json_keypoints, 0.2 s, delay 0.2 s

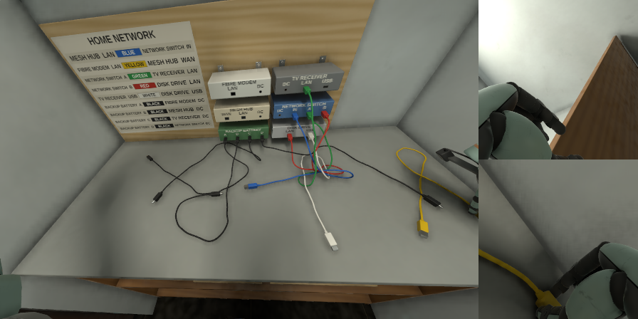R 569 -441 13, -13 -3 -99, 25 -97 0, 3, tips 13 29 104, 13 51 105, 6 38 53. L 535 170 621, 96 -26 12, 29 79 -54, 15, tips 13 -20 104, 13 -59 105, 5 -36 62. Base. Head 17 27. Camera 244 27 415, 67 26 -70, 27 -96 -9
{"right": {"points": [584.8, -437.1, 131.4, 565.9, -429.7, 12.6, 571.7, -452.2, 12.6], "thumb": [13.0, 28.5, 104.2], "index": [13.0, 50.8, 105.2], "middle": [5.9, 37.8, 53.1]}, "left": {"points": [419.6, 200.9, 605.8, 539.5, 183.6, 611.2, 529.5, 155.8, 630.3], "thumb": [12.5, -19.7, 104.2], "index": [12.5, -58.9, 104.9], "middle": [5.3, -36.0, 62.4]}, "base": [0.0, 0.0, 0.000], "head": [0.291, 0.476]}

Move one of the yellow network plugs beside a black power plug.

{"right": {"points": [585.0, -437.3, 129.2, 565.7, -428.6, 10.5, 571.9, -453.1, 10.3], "thumb": [12.9, 26.6, 104.4], "index": [13.0, 52.4, 105.3], "middle": [5.8, 37.4, 53.3]}, "left": {"points": [420.8, 200.8, 605.3, 540.7, 183.4, 610.6, 530.7, 155.6, 629.7], "thumb": [13.2, -19.0, 104.1], "index": [12.4, -58.7, 104.9], "middle": [5.2, -36.1, 62.7]}, "base": [0.0, 0.1, 0.000]}
